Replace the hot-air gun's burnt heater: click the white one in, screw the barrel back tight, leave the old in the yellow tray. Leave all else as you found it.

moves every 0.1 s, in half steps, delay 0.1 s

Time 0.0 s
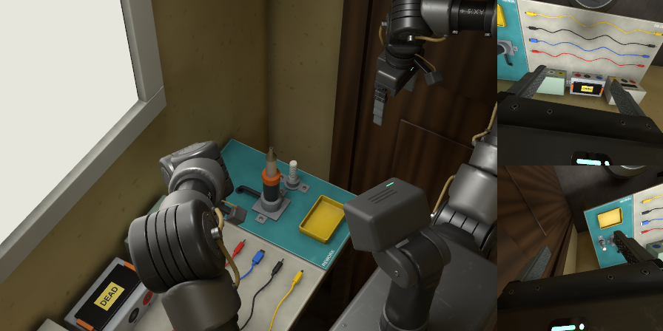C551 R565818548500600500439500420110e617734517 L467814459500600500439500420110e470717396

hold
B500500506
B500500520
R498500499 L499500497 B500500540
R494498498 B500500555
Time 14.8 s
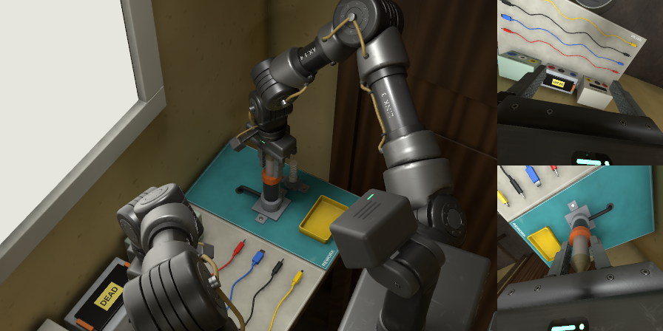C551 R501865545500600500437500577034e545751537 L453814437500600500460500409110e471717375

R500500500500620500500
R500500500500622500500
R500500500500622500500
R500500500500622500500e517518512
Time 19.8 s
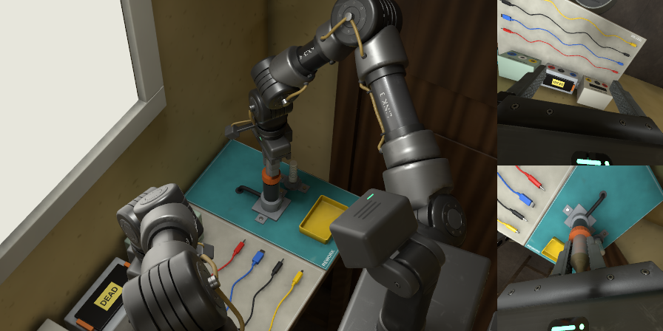C551 R501864545500600500452500588024e544749536 L453814436500600500460500409110e471717376

R502500501500384500500
R502500501500400500500
R502500501500424500510
R502502501500456500500
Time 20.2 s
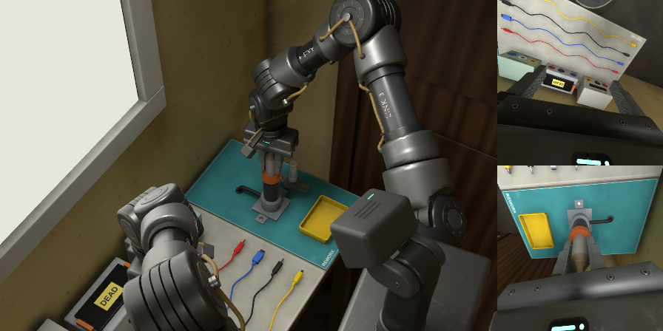C551 R501864545500600500405500532024e543748535 L453814437500600500460500409110e471717376

R502502501500482500500
hold
hold
R498498499
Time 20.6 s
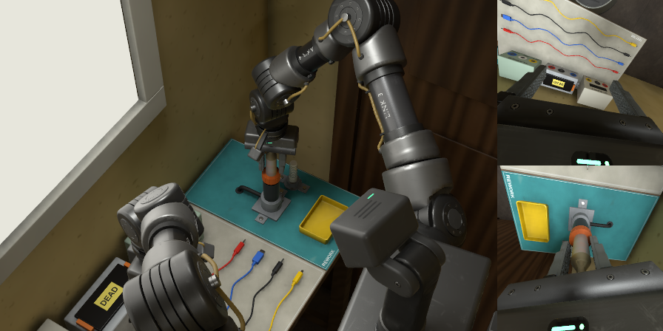C551 R502865545500600500402500519034e543747535 L453814437500600500460500409110e471717376

hold
hold
hold
R500500500500532500500
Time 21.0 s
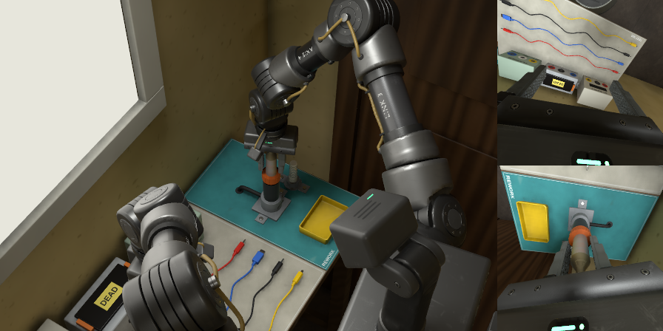C551 R501864545500600500402500519034e543747535 L453814437500600500460500409110e471717376

R500500500500566500500
R500500500500594500500
R500500500500608500500
R502500501500616500500
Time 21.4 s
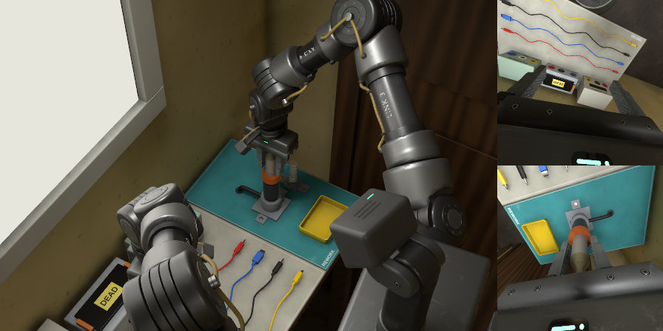C551 R501864545500600500428500570034e545749537 L453814437500600500460500409110e471717376

R501500498500618500500
R501500498500620500500
R500500500500618500500
R500500500500618500500
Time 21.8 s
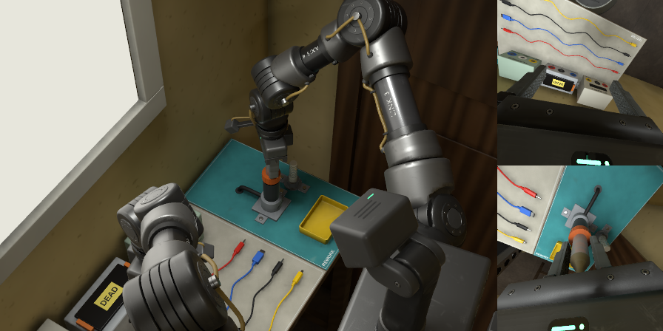C551 R502864545500600500491500600034e547752538 L453814437500600500460500409110e471717376

R500498500500618500500e515520511
R500500500500618500500
R500500500501618498500
R500500500501618498500
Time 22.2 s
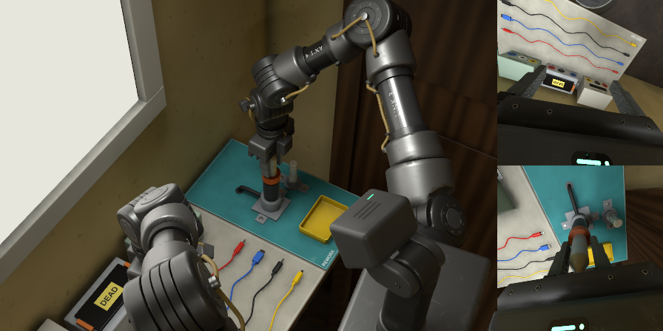C551 R502865545500600500573500568034e550756541 L453814437500600500460500409110e471717375

R498498499500620500500
R499500497502618501500
R501500498500618500500
R501500498500618500500e511520509
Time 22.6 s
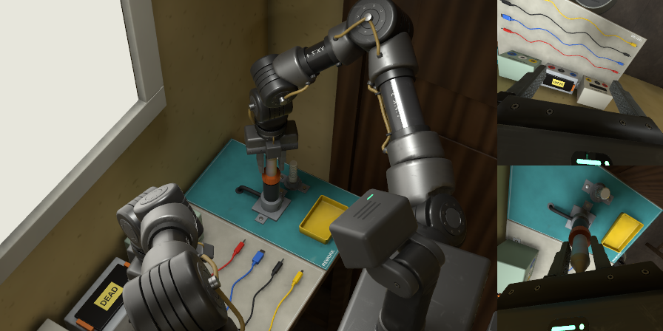C551 R501864545500600500600500503034e552758542 L453814437500600500460500409110e471717375

R500500500500618500500
R500500500500620500500
R500500500500620500500
R500500500500618500500
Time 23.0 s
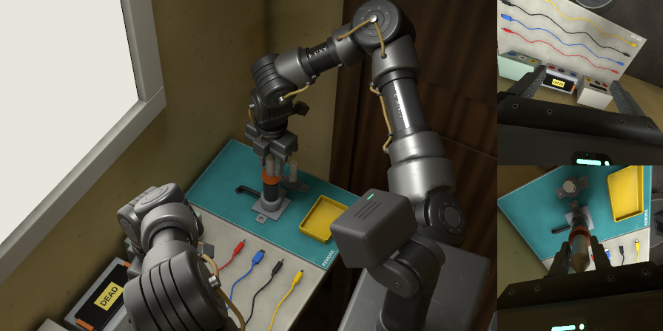C551 R502864545500600500570500429034e554761543 L453814437500600500460500409110e471717375

R500500500500614500500
R500498500500598500500
R501500498500574500466
R501500498500542500500
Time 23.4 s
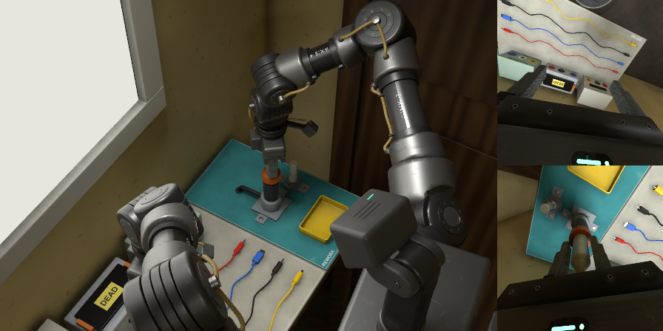C551 R501864545500600500506500400034e555763544 L453814437500600500460500409110e471717375

hold
R500498500500504500500
hold
hold
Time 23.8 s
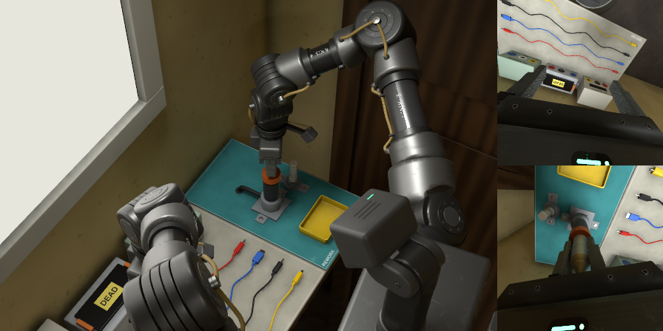C551 R502865545500600500493500400024e555764544 L453814437500600500460500409110e471717376

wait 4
R500496500
hold
hold
R500496500500468500500e502502501
R500496500500434500500
R500496500500404500500
R500496500500392500500
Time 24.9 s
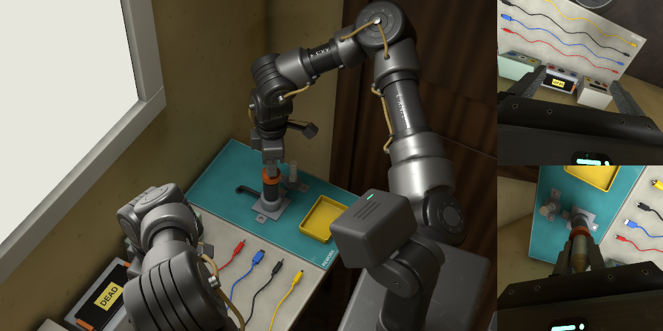C551 R502865545500600500513500401024e555764544 L453814437500600500460500409110e471717375

R500496500500384500500
R500496500500382500500
R501494498500382500500e493486495
R501494498500382500500
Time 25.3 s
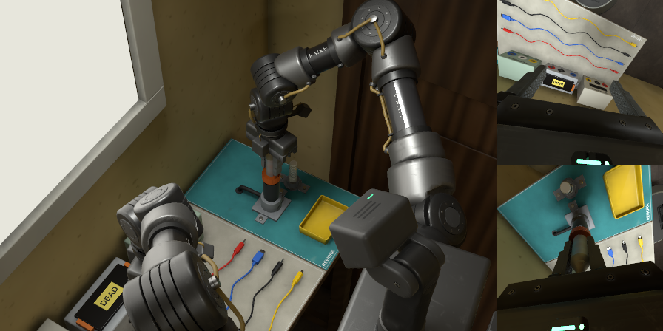C551 R501864545500600500585500447024e553760543 L453814437500600500460500409110e471717375

R501494498500380500500
R501494498500382500500
R501494498500380500500
R501494498500382500500e492486492
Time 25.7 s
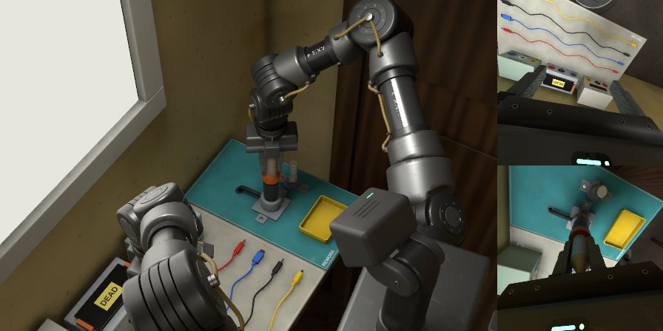C551 R501864545500600500599500515024e552758542 L453814437500600500460500409110e471717376

R501494498500382500500
R503492499500382500500
R503492499500380500500
R503492499500382500500
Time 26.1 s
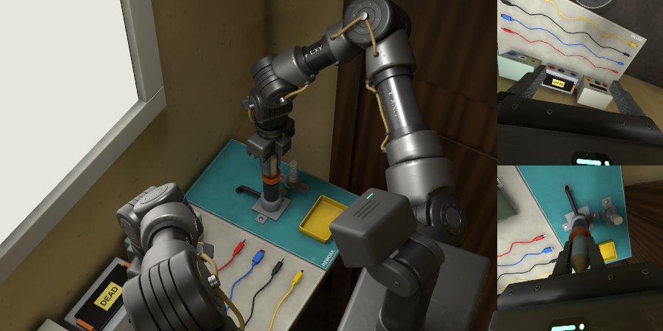C551 R501864545500600500548500588024e549754540 L453814437500600500460500409110e471717376

R503492499500382500500
R503492499500380500500
R502492501500380500500e491484490
R502492501500380500500e493484491
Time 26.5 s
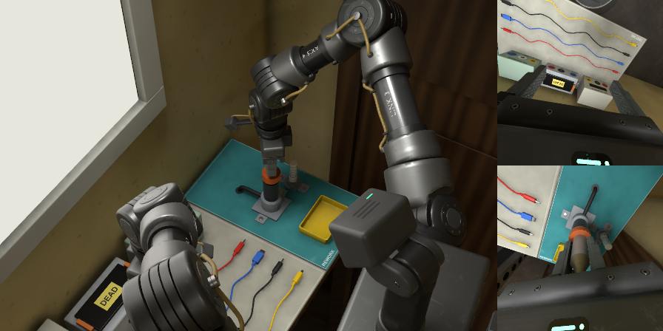C551 R501864545500600500479500598024e547751538 L453814437500600500460500409110e471717376

R502490501500382500500
R502490501500386500500
R502494501502402501500
R502500501500424500500
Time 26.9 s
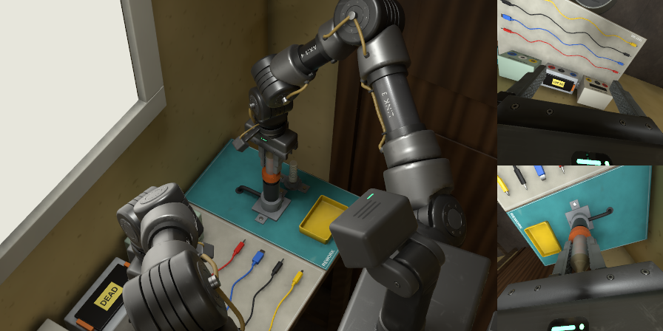C551 R501863545500600500410500544024e545747535 L453814437500600500460500409110e471717376

R500500500501458498500
R500500500501484498500
hold
hold
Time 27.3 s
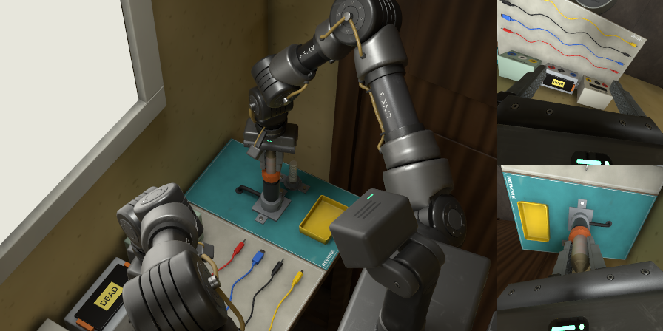C551 R501863545500600500402500520024e543747535 L453814437500600500460500409110e471717376

R502488501500500500500e512498503
R502474501e521494502
R500446500e532480496
R501426498e534466486
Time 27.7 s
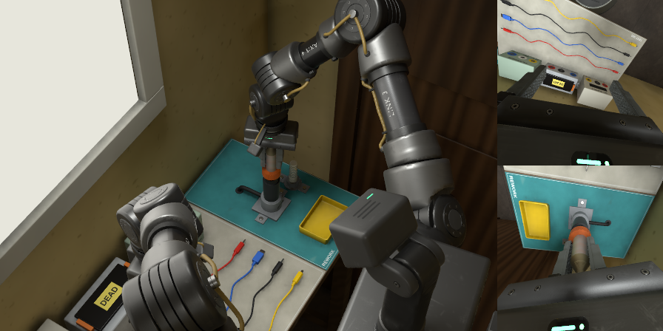C551 R502860545500600500402500519024e546746535 L453814437500600500460500409110e471717376

R501416494
R505424483
R514452458e530470487
R525486432e535496504
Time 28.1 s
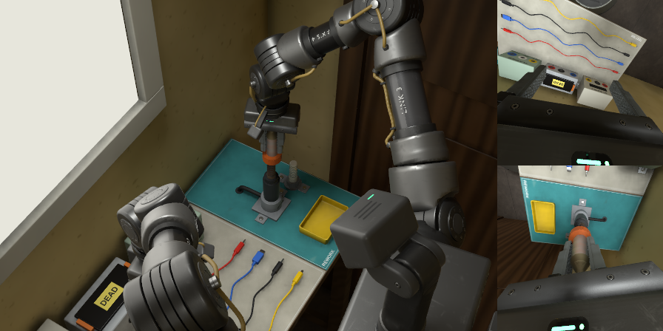C551 R503844541500600500402500520024e554737531 L453814437500600500460500409110e471717376

R532518416e525512513
R530542415
R521572437
R512598462
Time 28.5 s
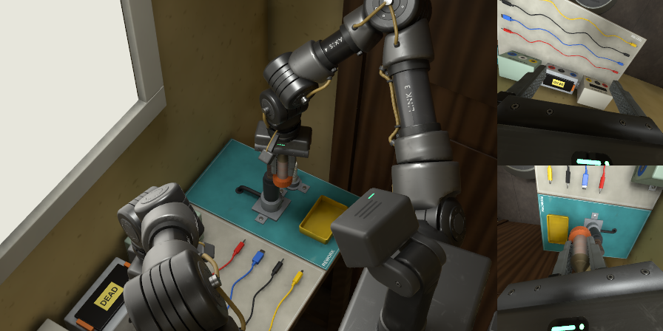C551 R508849527500600501402500519024e556739533 L453814437500600500460500409110e471717376

R504612485
R502616496
R500614500
R500608500
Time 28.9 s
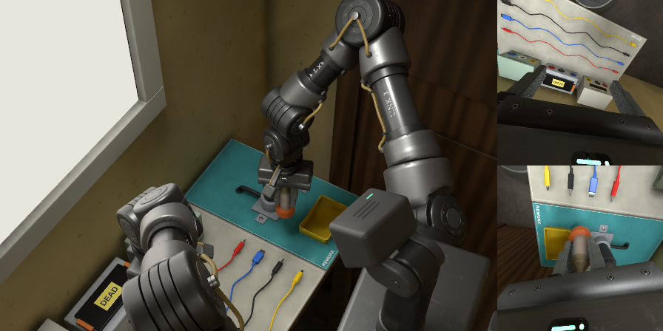C551 R509872524501600500402501520024e546752538 L453814437500600500460500409110e471717376

R500592500
R500574500
R500550500
R500530500
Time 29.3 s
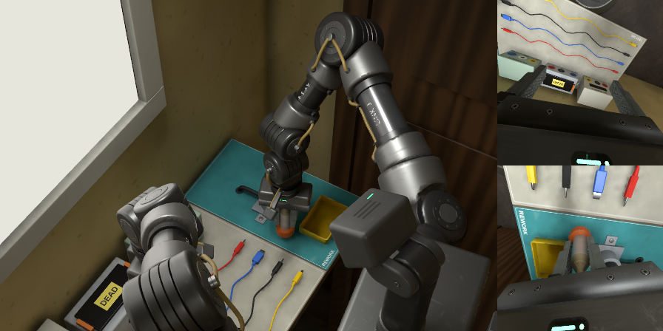C551 R509890524500600500402500520024e537768541 L453814437500600500460500409110e471717376

hold
hold
hold
R500500500
hold
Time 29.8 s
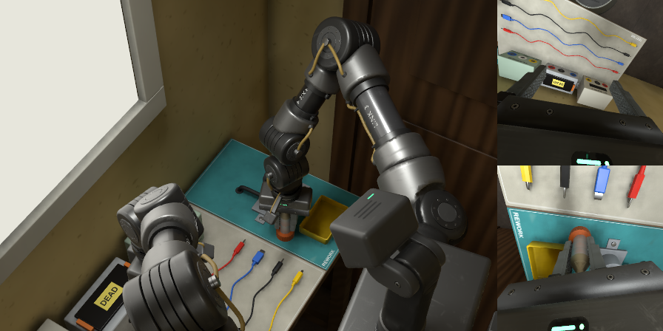C551 R509892524500600500402500520024e537769542 L453814437500600500460500409110e471717376

R500500500500500500520
hold
hold
hold
hold
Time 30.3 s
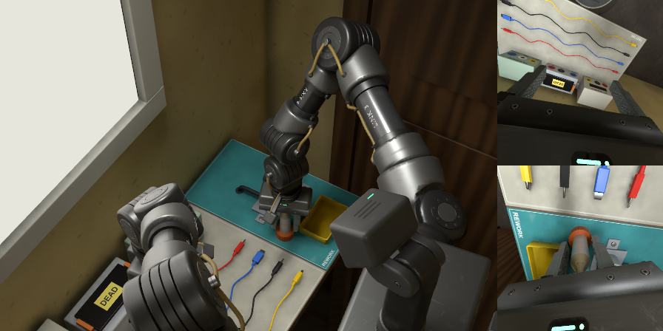C551 R509892524500600500402500520044e537769542 L453814437500600500460500409110e471717376

hold
R501494498500500500496
R501484498
R500464500
R500440500
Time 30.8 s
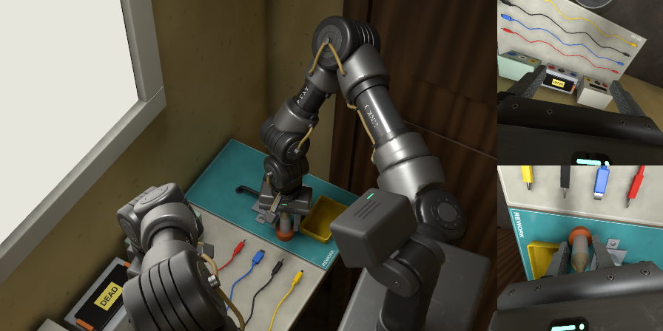C551 R509890524500600500402500519040e538766541 L453814437500600500460500409110e471717376

R500416500
R501398498
R500390500
R498386504
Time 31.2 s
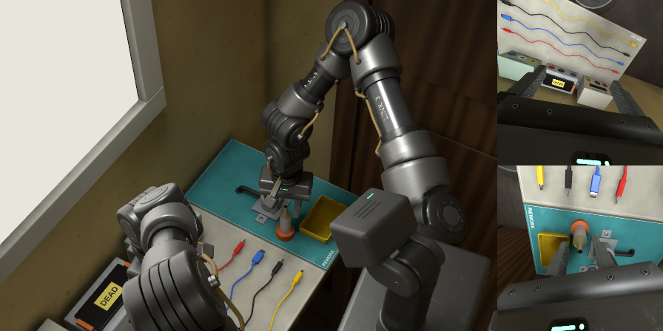C551 R509873524499600500402499519040e546752538 L453814437500600500460500409110e471717376

R493398521
R482418547
R474444571
R468470589
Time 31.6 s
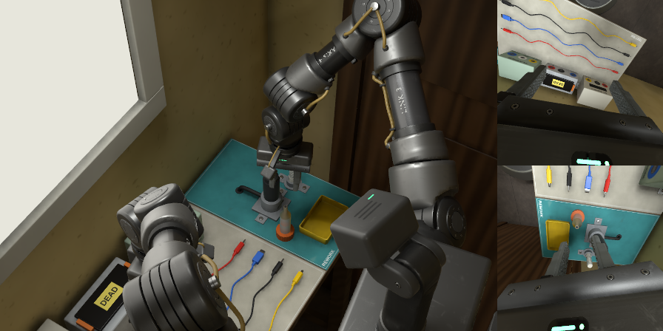C551 R508855528499600500402499520040e553743535 L453814436500600500460500409110e471717376

R472500580
R479526559
R488548532
R496562514e481546520
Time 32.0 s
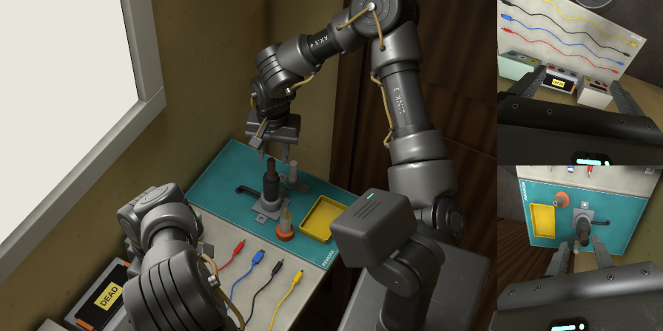C551 R502855544500600500402500520040e549746536 L453814437500600500460500409110e471717376

R499560502
R501544498
R500524500
hold
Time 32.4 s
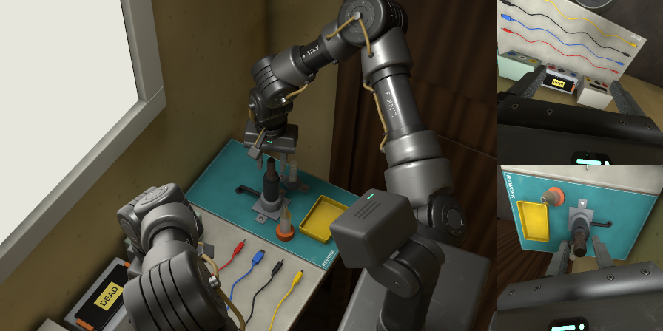C551 R502864545500600500402500520040e547752538 L453814437500600500460500409110e471717375

hold
hold
R501500498500500500460
hold
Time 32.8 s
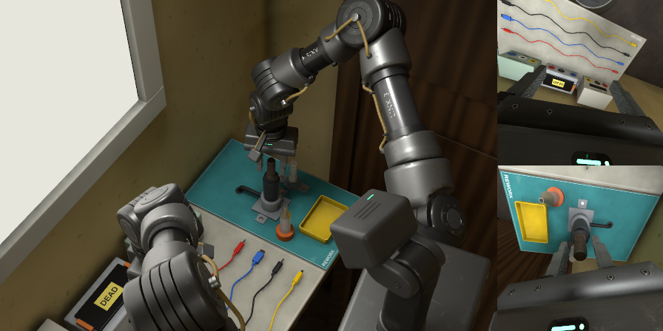C551 R502866545500600500402500520040e547753539 L453814437500600500460500409110e471717376

R500500500
hold
hold
hold
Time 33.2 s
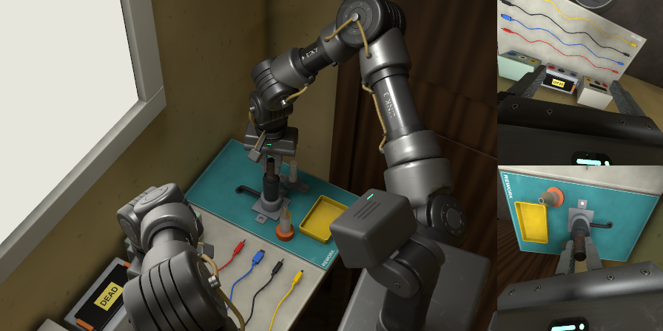C551 R501866545500600500402500519018e547753539 L453814437500600500460500409110e471717375

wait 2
R500490500
R500478500
R501458498
R506450496
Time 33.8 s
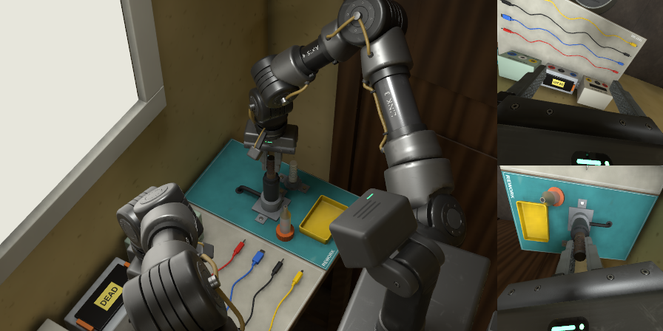C551 R501863545500600500402500520018e547752538 L453814437500600500460500409110e471717376

R524452489
R545466482
R571486472
R589504464
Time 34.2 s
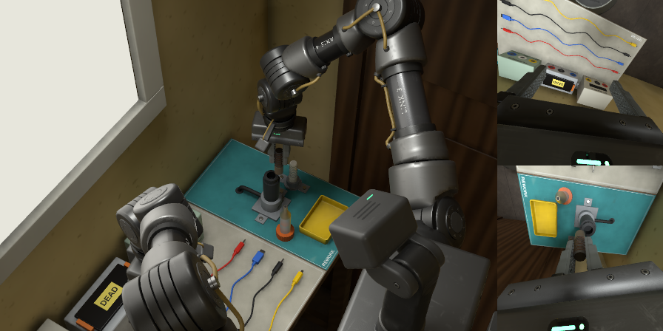C551 R509855542500600500402500519018e558746537 L453814437500600500460500409110e471717376

R596528463
R589548466
R571572472
R551586478
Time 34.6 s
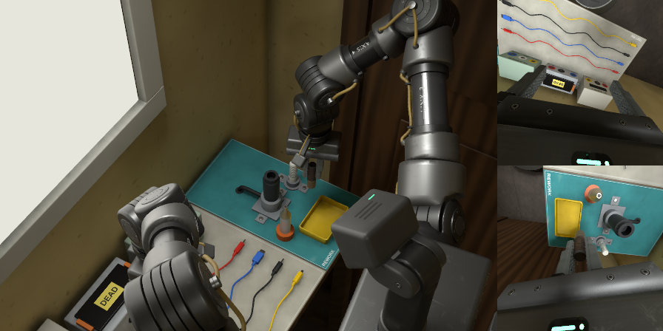C551 R526861536500600500402500519018e570749539 L453814437500600500460500409110e471717376

R532588486
R518580493
R511556496
R506536496
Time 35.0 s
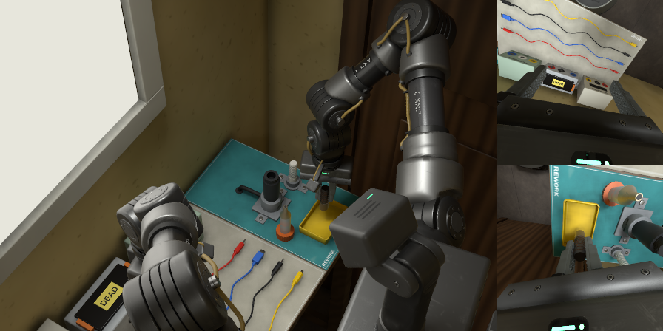C551 R531878533500600500402500519018e571761544 L453814437500600500460500409110e471717375

R501516498
hold
hold
hold
R501506498
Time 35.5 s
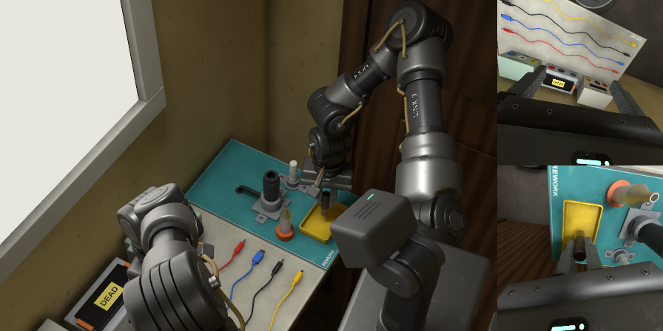C551 R532882533500600500402500520018e570765545 L453814437500600500460500409110e471717376

R501514498
R500526500
R498532499
R498530499
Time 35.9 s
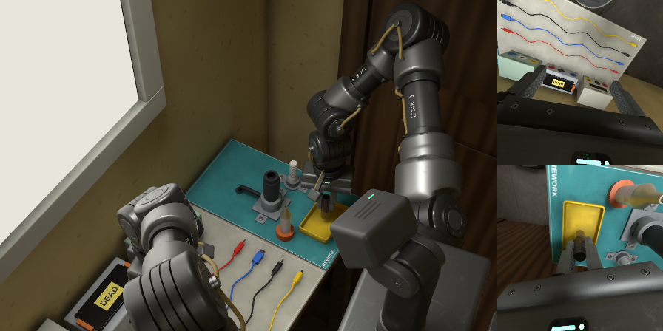C551 R532886533500600500402500520018e568768546 L453814437500600500460500409110e471717376

R500520500500500500522
R500508500
hold
hold
